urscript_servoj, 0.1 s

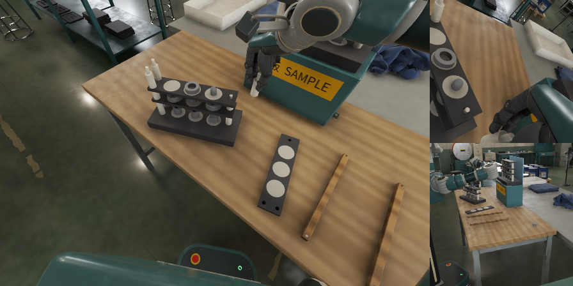R joints 109 43 -90 116 81 -71 49, 501 -27 216, -1 -2 -100, 88 47 -2, 12, tips 15 31 124, 24 56 125, 6 60 125, -10 43 56, -22 42 51. Torso joints 615. Base. Camera 123 8 503, 54 10 -84, 17 -99 0
servoj([1.8953, 0.7537, -1.5735, 2.0292, 1.4079, -1.2384, 0.8598])
rq_move(224)
set_thumb([0.015, 0.031, 0.124])
set_index([0.024, 0.056, 0.125])
set_middle([0.006, 0.060, 0.125])
set_ring([-0.010, 0.043, 0.056])
set_little([-0.022, 0.042, 0.051])
set_torso([0.615])
set_base([0.000, 0.000, 0.0000])

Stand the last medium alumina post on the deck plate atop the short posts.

servoj([1.8997, 0.6250, -1.5869, 1.9559, 1.3880, -1.2228, 0.9072])
rq_move(255)
set_thumb([0.015, 0.039, 0.122])
set_index([0.023, 0.052, 0.124])
set_middle([0.006, 0.055, 0.123])
set_ring([-0.011, 0.042, 0.056])
set_base([0.000, 0.000, -0.0001])
